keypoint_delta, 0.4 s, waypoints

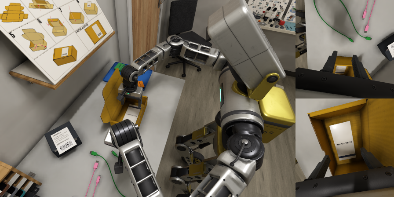R -58 667 537, 0 100 0, -97 0 24, 83. L -71 592 264, -11 96 24, -95 -17 25, 41. Base. Camera 770, 3 75 66, 100 -5 0

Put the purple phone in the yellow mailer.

R528490639499500551497500466 L500500500
